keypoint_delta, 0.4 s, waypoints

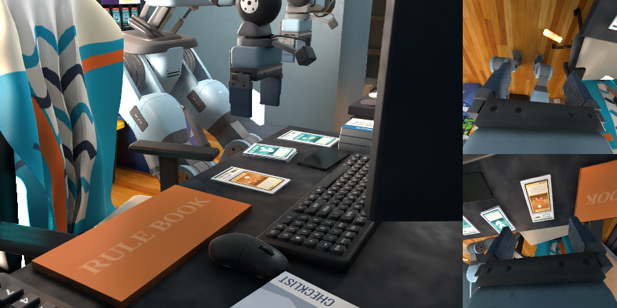R 46 187 814, 0 100 0, -53 0 -85, 94. L 187 169 1354, 0 100 0, -53 0 -85, 94. Camera 341, 0 33 94, 100 -1 0

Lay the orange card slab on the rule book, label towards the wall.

R500536500 L500536500
